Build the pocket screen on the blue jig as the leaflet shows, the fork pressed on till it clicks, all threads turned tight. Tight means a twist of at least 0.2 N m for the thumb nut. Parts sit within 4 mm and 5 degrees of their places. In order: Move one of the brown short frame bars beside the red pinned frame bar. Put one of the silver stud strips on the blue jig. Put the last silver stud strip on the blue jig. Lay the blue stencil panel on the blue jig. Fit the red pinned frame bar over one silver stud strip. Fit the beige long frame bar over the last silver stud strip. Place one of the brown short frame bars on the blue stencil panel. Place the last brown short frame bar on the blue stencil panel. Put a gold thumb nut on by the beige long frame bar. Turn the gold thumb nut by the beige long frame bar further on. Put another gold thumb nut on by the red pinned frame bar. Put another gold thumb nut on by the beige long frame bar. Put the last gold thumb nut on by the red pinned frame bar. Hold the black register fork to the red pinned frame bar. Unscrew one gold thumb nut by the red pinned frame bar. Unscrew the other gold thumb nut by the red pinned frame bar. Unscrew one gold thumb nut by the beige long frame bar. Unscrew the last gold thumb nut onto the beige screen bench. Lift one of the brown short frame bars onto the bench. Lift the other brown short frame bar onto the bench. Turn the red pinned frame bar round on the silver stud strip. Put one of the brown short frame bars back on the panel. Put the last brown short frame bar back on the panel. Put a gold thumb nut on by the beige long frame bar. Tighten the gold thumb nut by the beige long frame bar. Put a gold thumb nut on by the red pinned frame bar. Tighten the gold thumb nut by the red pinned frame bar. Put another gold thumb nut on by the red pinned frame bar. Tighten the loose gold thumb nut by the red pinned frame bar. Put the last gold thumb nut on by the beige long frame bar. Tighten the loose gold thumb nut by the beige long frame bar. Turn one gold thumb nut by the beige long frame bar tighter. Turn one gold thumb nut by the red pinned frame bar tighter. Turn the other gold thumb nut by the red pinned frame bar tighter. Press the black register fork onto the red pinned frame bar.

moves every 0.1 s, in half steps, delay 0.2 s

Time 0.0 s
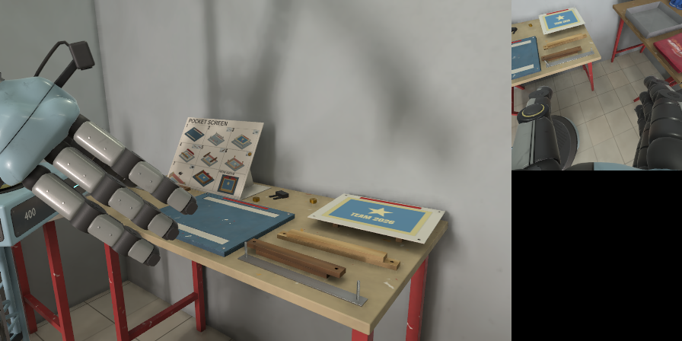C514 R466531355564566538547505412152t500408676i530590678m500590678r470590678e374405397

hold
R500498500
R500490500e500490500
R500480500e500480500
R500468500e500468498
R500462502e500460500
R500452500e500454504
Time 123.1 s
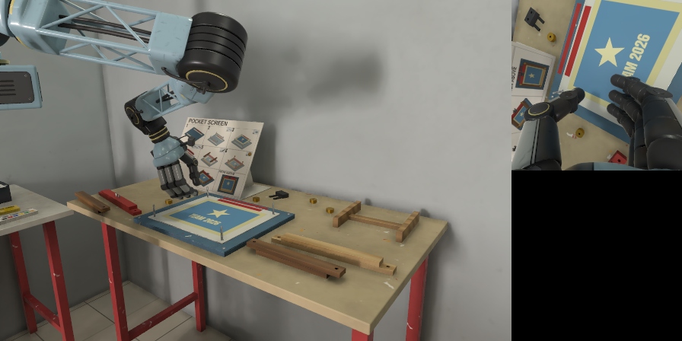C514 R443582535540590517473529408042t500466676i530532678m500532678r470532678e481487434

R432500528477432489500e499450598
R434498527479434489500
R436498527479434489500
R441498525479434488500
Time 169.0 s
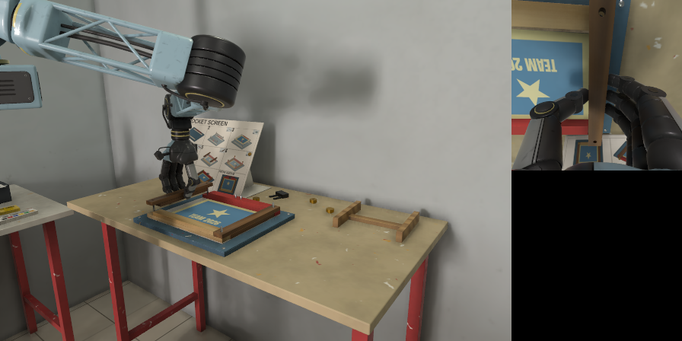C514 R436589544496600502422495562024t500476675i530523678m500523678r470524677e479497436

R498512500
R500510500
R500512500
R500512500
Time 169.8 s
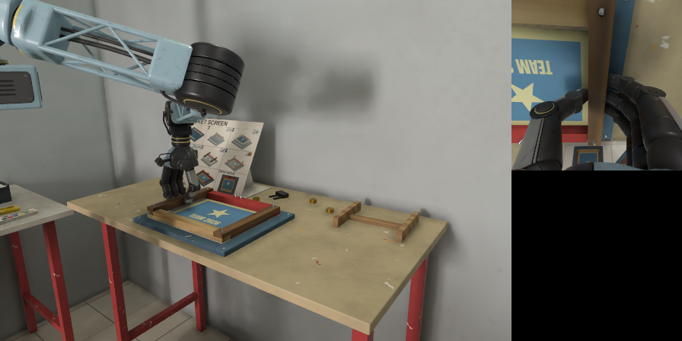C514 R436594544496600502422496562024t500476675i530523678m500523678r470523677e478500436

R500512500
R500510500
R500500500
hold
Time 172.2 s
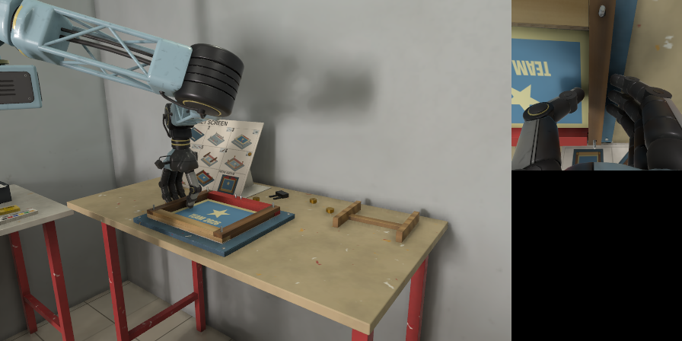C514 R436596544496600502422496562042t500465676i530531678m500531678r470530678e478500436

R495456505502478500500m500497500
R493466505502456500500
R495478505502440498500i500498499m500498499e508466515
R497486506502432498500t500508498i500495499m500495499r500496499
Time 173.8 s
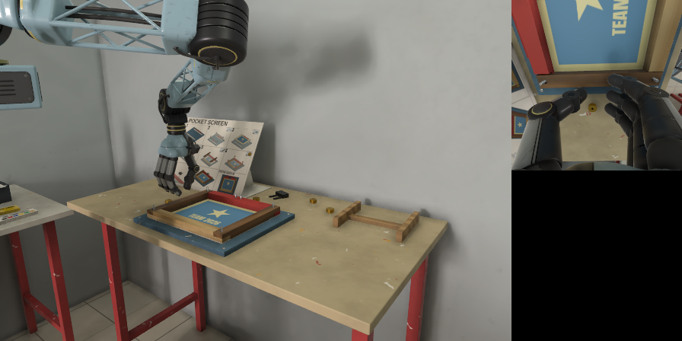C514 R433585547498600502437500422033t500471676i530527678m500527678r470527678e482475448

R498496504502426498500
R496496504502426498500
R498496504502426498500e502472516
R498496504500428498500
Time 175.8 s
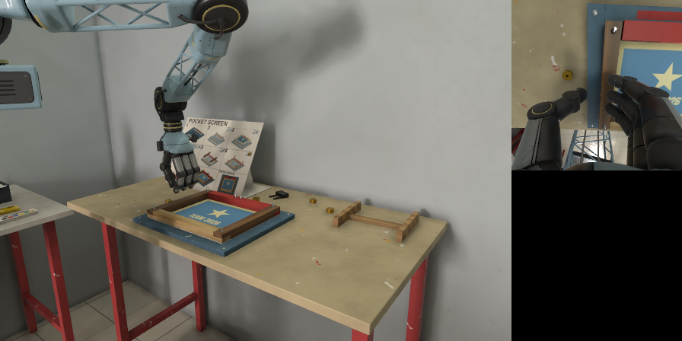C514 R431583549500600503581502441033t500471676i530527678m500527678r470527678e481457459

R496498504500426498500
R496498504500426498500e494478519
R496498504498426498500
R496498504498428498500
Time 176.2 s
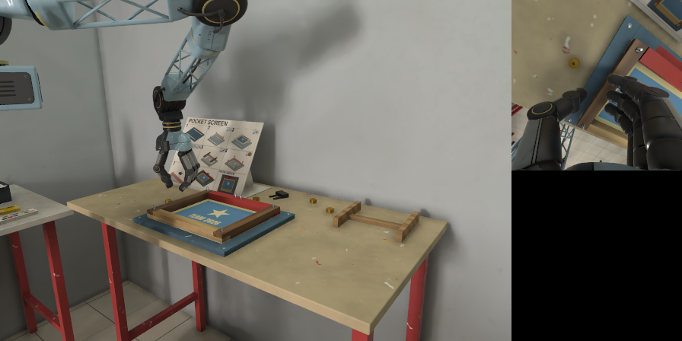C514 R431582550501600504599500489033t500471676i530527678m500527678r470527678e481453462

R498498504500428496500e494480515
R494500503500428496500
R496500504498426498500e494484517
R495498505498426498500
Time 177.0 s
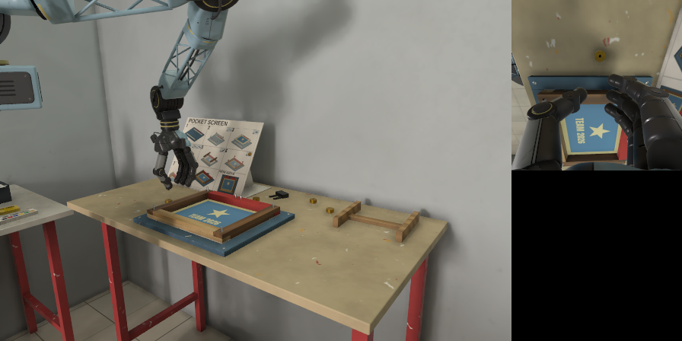C514 R429582552501600504560496580034t500471676i530527678m500527678r470527678e478444470

R493500509498426498500e491486521
R482504520498440500500e488498535
R463512542496462500500e485512559
R454530553496482502500
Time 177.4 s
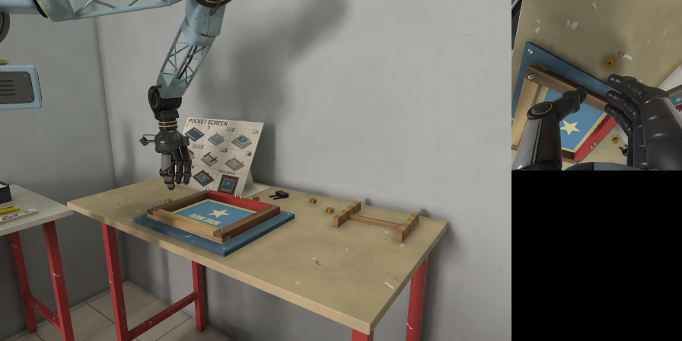C514 R427582553502600504512496599034t500471676i530527678m500527678r470527678e476441474

R462550546494494503500
R481560526494498503500
R491554509
R498536502
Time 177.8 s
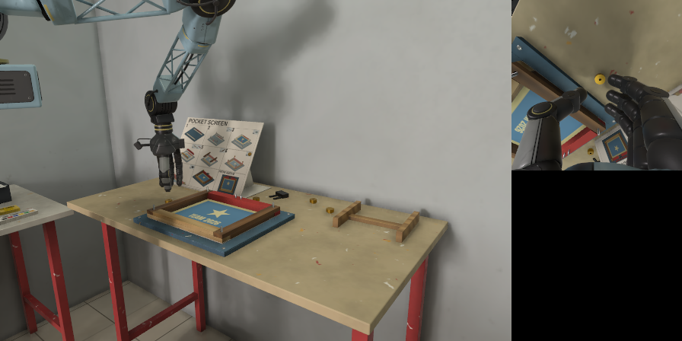C514 R420588562500600501494499600034t500471676i530527678m500527678r470527678e473447487

hold
R500502500
hold
hold
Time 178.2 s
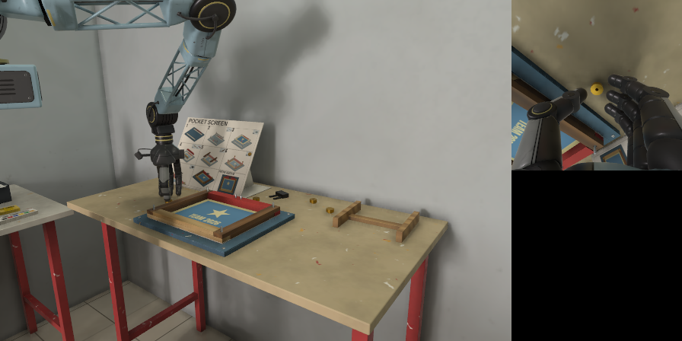C514 R419596563500600499493501600034t500471676i530527678m500527678r470527678e472453491

R500502500
R498506500
R498512500e502514498
R500512500
R500512498
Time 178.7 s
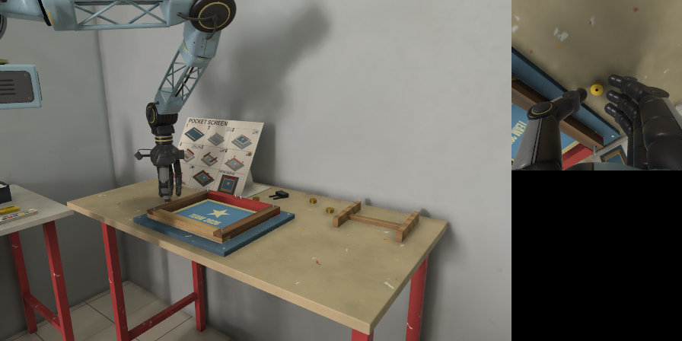C514 R419596563500600500493500600034t500471676i530527678m500527678r470527678e472453491

R500510500
R500512500
R500512500
R500512498
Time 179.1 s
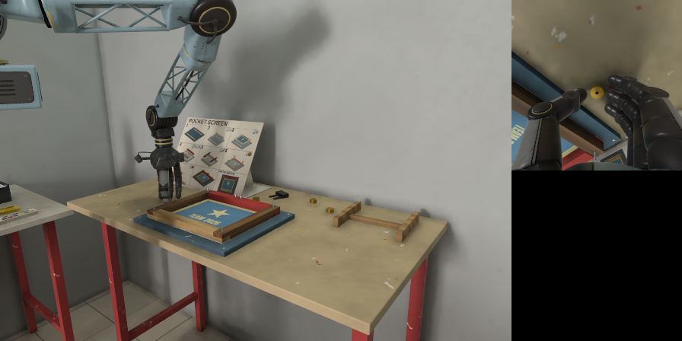C514 R419599563499600500493500600034t500471676i530527678m500527678r470527678e472456491

R500510498
R500500500r500501500
Ri500501500
hold
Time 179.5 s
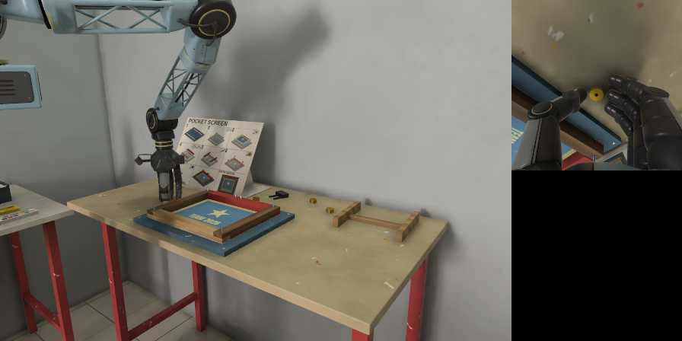C514 R419600563500600500493500600034t500471676i530527678m500527678r470527678e472457492

hold
R500500498
hold
Rt500502500i500499500m500499500r500499500
Rt500505500i500495500m500496500r500495500
hold
Rt500505500i500495500m500496500r500495500
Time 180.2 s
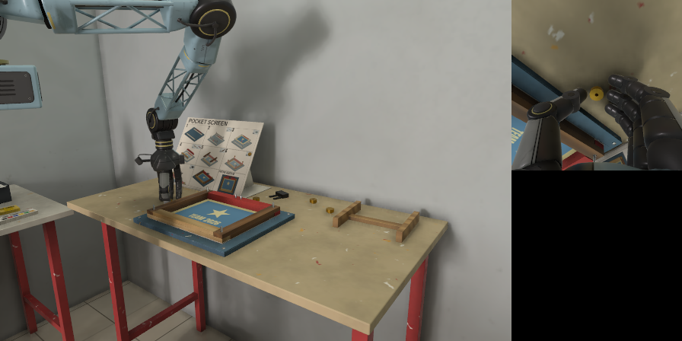C514 R419600563500600500493500600033t500471676i530528678m500527678r470528678e472457492

Rt500505500i500495500m500496500r500495500
Ri500495500m500496500r500495500
Rt500501500i500501500m500499500r500501500
Rt500504498i500500499m500499499r500500499
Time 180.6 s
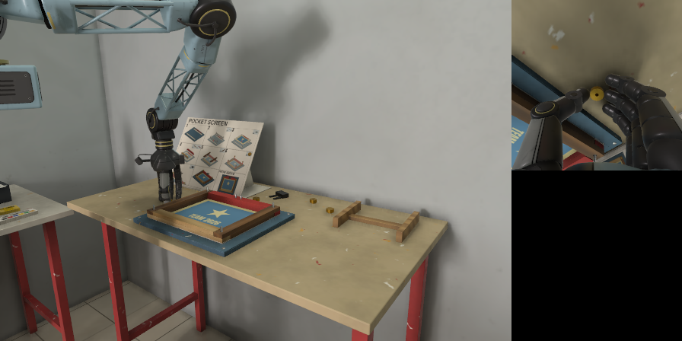C514 R419600563500600500493500600024t500476676i530522678m500523678r470522678e472457492

Rt500508497i500498499m500496499r500498499
Rt500511495i500495498m500494498r500495498
Rt500510497
Ri500496499m500492498r500496499
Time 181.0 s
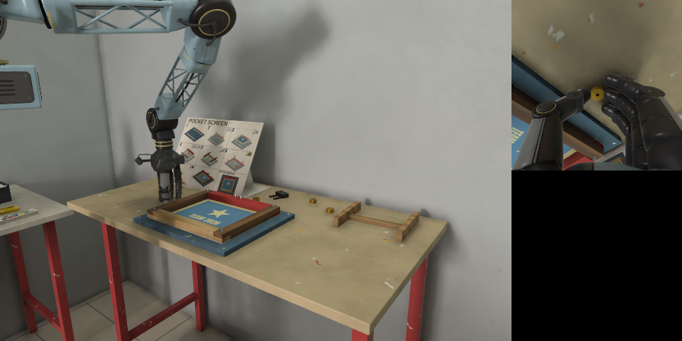C514 R419600563500600500493500600022t500478675i530520677m500523678r470520677e472457492

Rt500507498i500498500m500491497r500498500
Rm500490497
Rt500507498i500499500m500489497r500499500
hold
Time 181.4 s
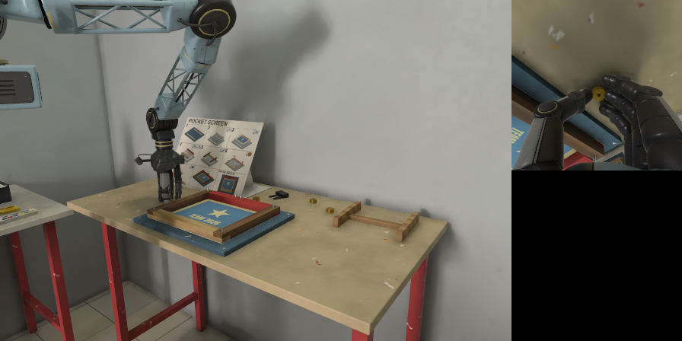C514 R419600563500600500493500600020t500481675i530515676m500524678r470515676e472457492

R500490500
R500472498
R501448492502498500500
R501422478502490500500e508438463
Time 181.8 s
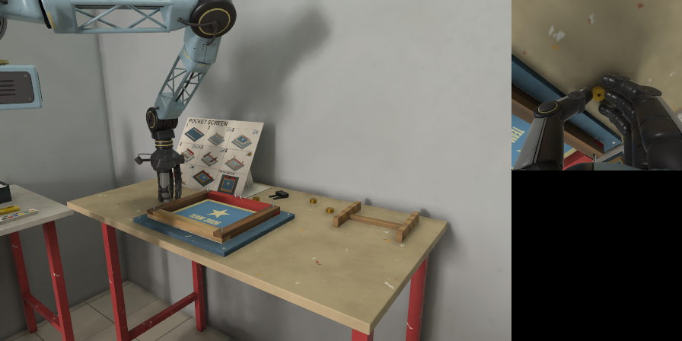C514 R419599563500600500493500600020t500481675i530515676m500524678r470515676e472456492

R500418452504474502500
R500436417505456505500
R499464389507442505500
R500484377510440503500t500506498e520458396
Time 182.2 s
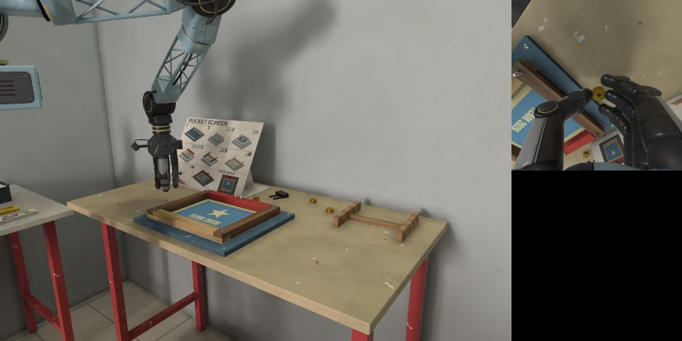C514 R419585556499600502482498598020t500481675i530515676m500524678r470515676e473445485

R500496377508452503500e518472397
R499500385504474502500e513482409
R499502403e509488425
R498504431e506496446
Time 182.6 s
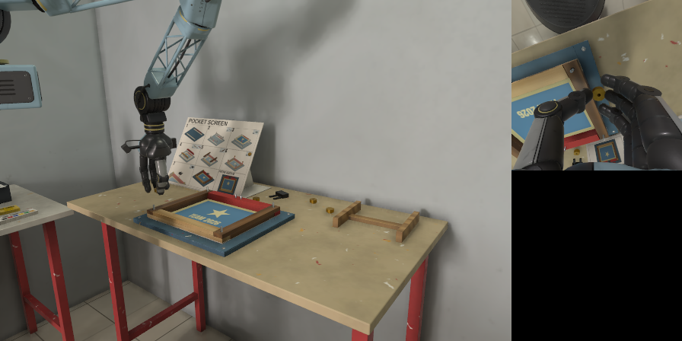C514 R419582530495600508447491584020t500481675i530515676m500524678r470515676e478434460

R499504460e503500470
R500502484
Rt500505499
hold
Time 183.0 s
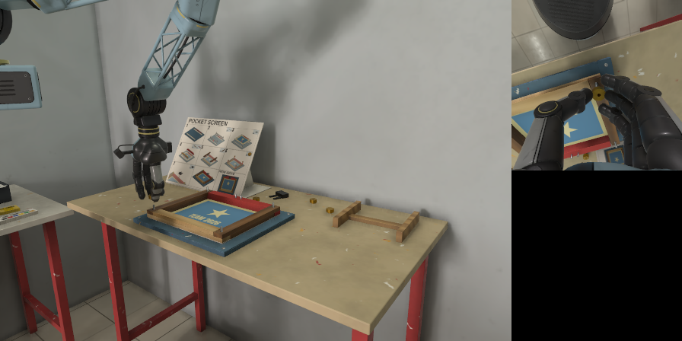C514 R418582520495600508447491584020t500481675i530515676m500524678r470515676e479434452

hold
R500500500
R500504502t500505499i500500501m500492498r500500501
R500508502t500504499i500501501r500501501
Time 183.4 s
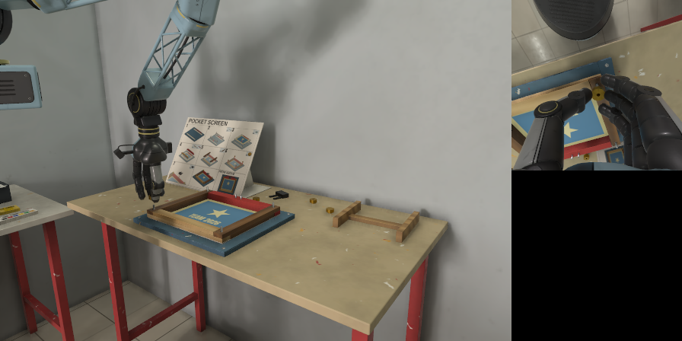C514 R419582520495600507447491584020t500480676i530515676m500523678r470515676e479434452

R500512502
R500512502t500502499i500501500m500493498r500501500e501504510
R500512500i500502500m500494498r500502500e495496522
R500510500t500501500i500502501m500495499r500502501e493492525
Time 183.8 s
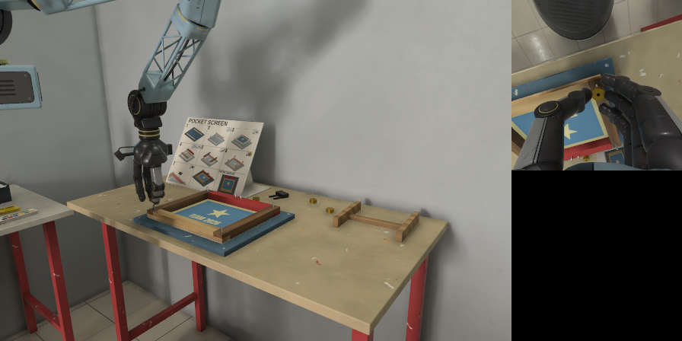C514 R418584520495600507447491584020t500480676i530515677m500523679r470515677e479435453

R500510500t500501499i500502501r500502501e495488522
R500508500t500502499m500494498e496496516
R500506498m500495499e499502506
R500504500e500506504
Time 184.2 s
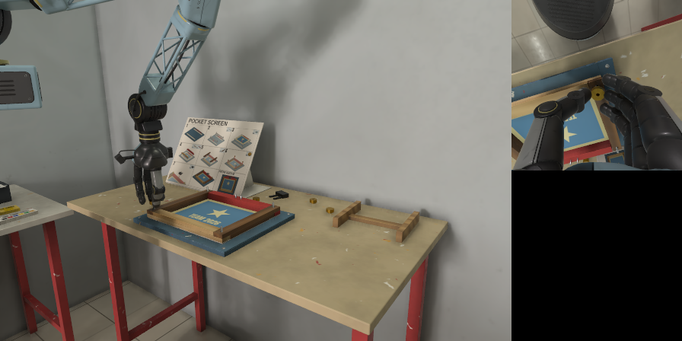C514 R419587520495600507447491584021t500478676i530518678m500523679r470518678e478434458

R500504500t500504499i500499500m500494499r500499500
R500506500m500494498
R500506500
R500506500m500495498e499500508
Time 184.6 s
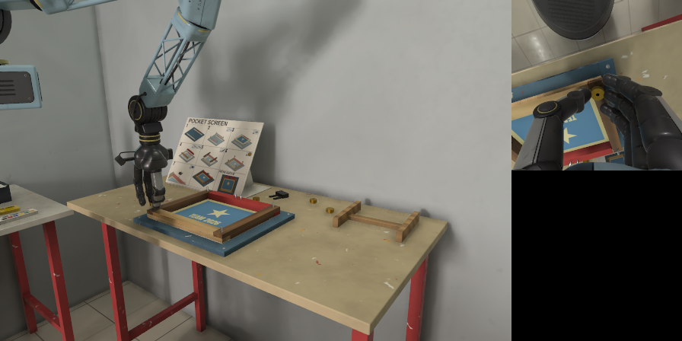C514 R418588520495600507447491584021t500478676i530517678m500523679r470517678e478435458

R500508500t500503499i500501500r500501500e496492520
R500510500t500502499m500496499e493488525
R500510500e493490523
R500498500e500500498
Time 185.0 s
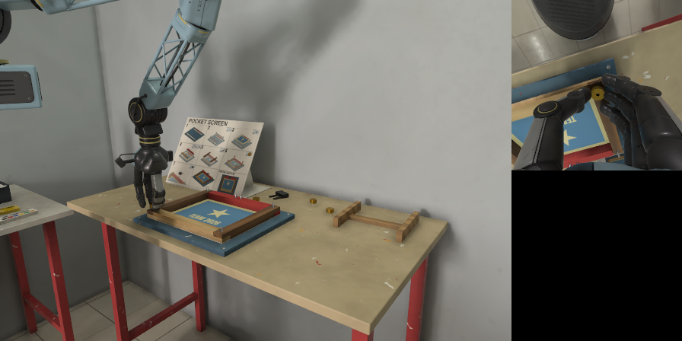C514 R418589520495600507447491584021t500479676i530517678m500523679r470517678e478435460

Rt500503500m500494499r500499500
Ri500499500
Rt500504499m500494498
R500500500t500503499
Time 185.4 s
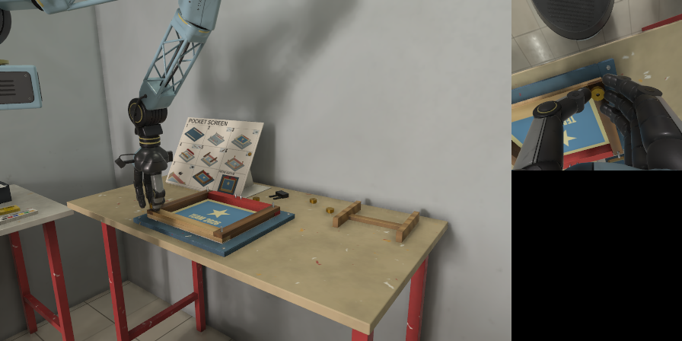C514 R418589520495600507447491584021t500479676i530518678m500523679r470517678e478434461

hold
Ri500501500m500495499r500501500
R502488500t500502499m500496499
R502474500
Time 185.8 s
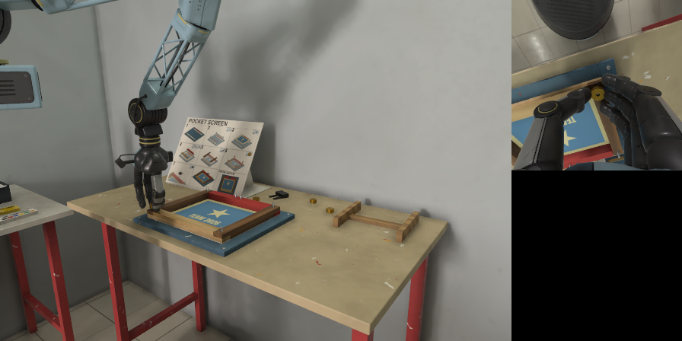C514 R418589520495600507447491584021t500479676i530517678m500523679r470517678e478434461

R500466500
R498468498
R500480500t500499500i500501500m500499500r500501500
R500492500500500500500
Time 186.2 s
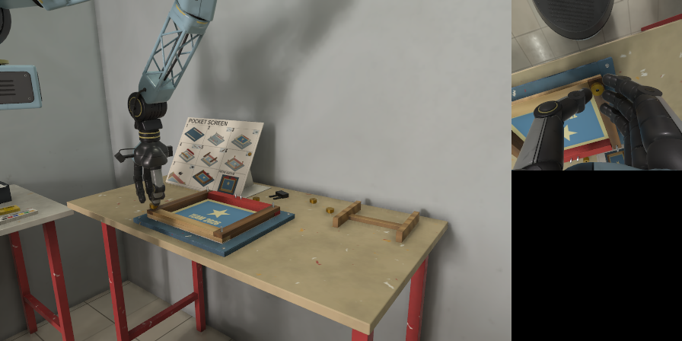C514 R418584520495600507447491584016t500480676i530518678m500519678r470518678e476429461

hold
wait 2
R486498513500502500500
R471496527500504500500
R446496546500510500500e498528550
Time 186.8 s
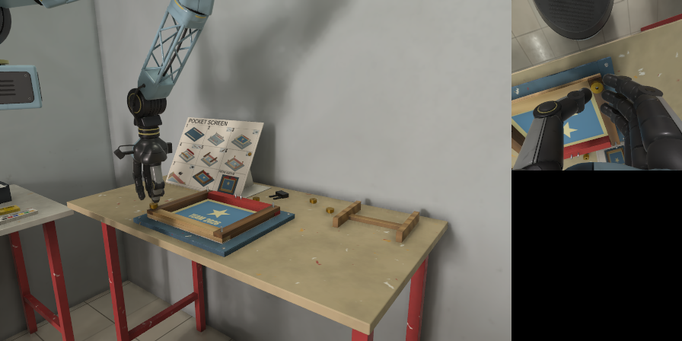C514 R418583520495600507447491584016t500479676i530519678m500519678r470518678e475427462

R430500560500514500500e498544564
R419508569500518500500e494562582
R424518568500518500500e490566585
R440538551500516500500e496576566
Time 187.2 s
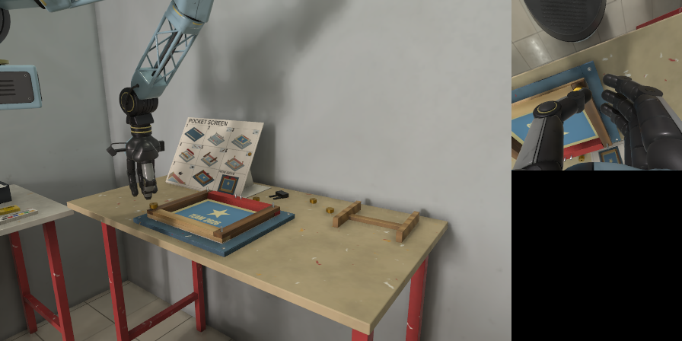C514 R409582528495600507452491587016t500479676i530519678m500519678r470518678e475431470

R464554532502514500500e499580544
R484562512502510500500e501578524
R496560504e503564512
R498552500e504552504
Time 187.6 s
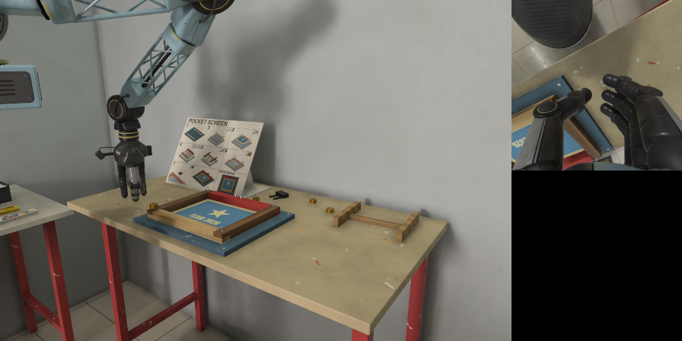C514 R397589539496600507463492592016t500479676i530519678m500519678r470519678e474446485

R500540500e502542502
R500524498
hold
Rt500499501
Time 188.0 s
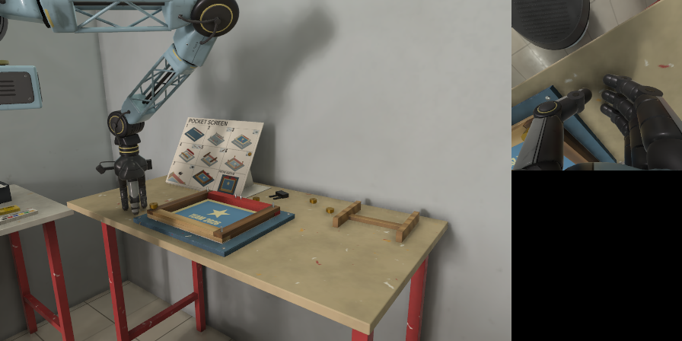C514 R396600540496600508465492593016t500479676i530519678m500519678r470519678e474457487

hold
Rt500498502
R500508502502502500500
R500512502
R500500500500500500500t500497502
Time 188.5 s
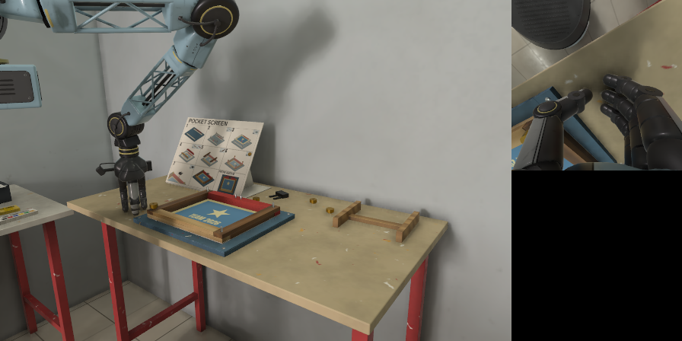C514 R396600539497600507464492593015t500481675i530519678m500519678r470519678e474457487

R500500502
hold
hold
hold
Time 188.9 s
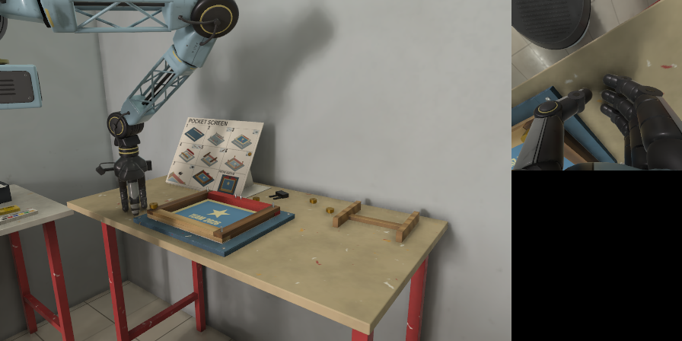C514 R396600540497600507465493593016t500480676i530519678m500519678r470519678e474457488

hold
R500500500500500500500
Rt500498501
hold
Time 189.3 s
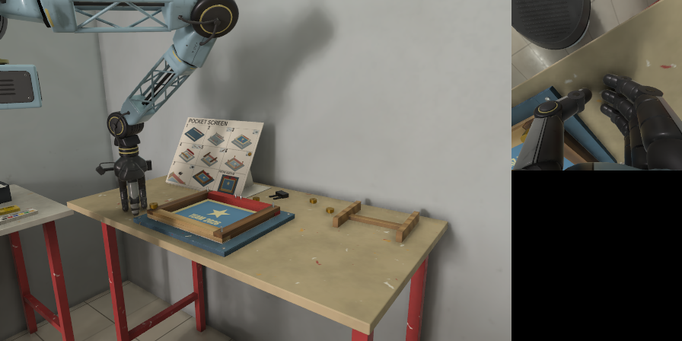C514 R396600540497600507465492593016t500479676i530519678m500519678r470519678e474457488

hold
R500500500
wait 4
Rt500495500i500503500m500503500r500503500
Rt500491500i500507500m500506500r500507500
Rt500487499i500508500m500508500r500509500
Rt500488499
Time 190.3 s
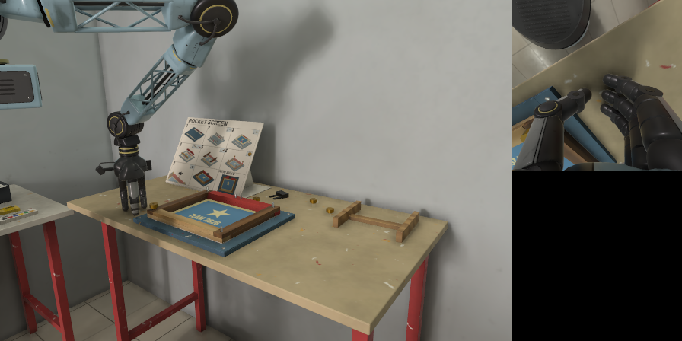C514 R396600540497600507465493593017t500479676i530519678m500519678r470519678e473456488

Rt500490499m500504500
Rt500494500r500501500
Ri500501500
Rt500503501
